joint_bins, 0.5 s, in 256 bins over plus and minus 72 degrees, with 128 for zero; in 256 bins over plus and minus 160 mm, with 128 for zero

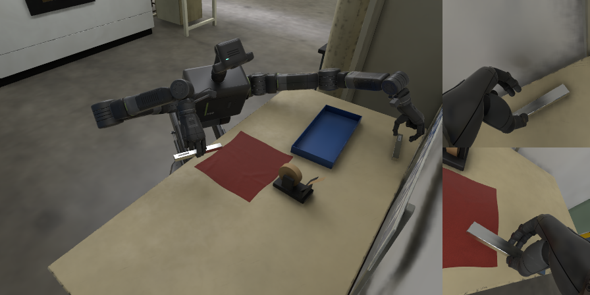R joints 144 57 -82 121 -93 94 -117, 517 -215 892, 0 0 -100, 100 0 0, 16, tips 15 29 124, 25 60 126, 6 60 125, -10 43 56, -22 42 51. L joints 135 54 -88 48 68 -79 29, 692 586 867, -1 -1 -100, -78 -62 1, 42, tips 15 -19 124, 24 -75 125, 6 -75 125, -10 -40 66, -22 -39 60. Torso joints 46. Base. Camera 1302 -435 1592, -71 28 -64, 36 93 0

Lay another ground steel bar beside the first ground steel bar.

128 128 128 128 128 128 128 4 129 128 128 128 128 128 128 128 128 128 128 128 128 128 128 123 135 122 140 130 135 136 70 128 124 129 128 133 129 128 132 129 128 128 128 128 127 129 127 128 128 128
